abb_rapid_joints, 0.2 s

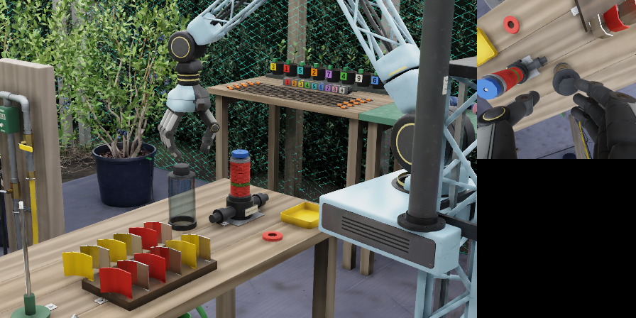R joints 3 33 21 98 -14 52 -44, 720 153 224, 0 0 -100, 37 93 0, 63, tips 0 -44 176, 30 42 178, 0 42 178, -30 41 178. Torso joints 513. Camera -770 1302 745, 72 -64 -28, -66 -75 0
MoveAbsJ [2.7,32.5,21.4,98.1,-14.2,52.3,-44.2], vmax, fine, tool0;
g_MoveTo 62.8;
Set_thumb [0.0,-44.0,175.5];
Set_index [30.3,42.0,177.7];
Set_middle [0.0,42.0,178.1];
Set_ring [-30.3,41.3,177.6];
Set_torso [512.6];

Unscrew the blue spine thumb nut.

MoveAbsJ [-0.2,31.0,15.8,99.3,-10.1,51.3,-25.3], vmax, fine, tool0;
g_MoveTo 62.7;
Set_thumb [0.0,-44.2,175.4];
Set_index [30.3,41.4,177.4];
Set_middle [0.0,42.1,178.0];
Set_ring [-30.3,41.5,177.3];
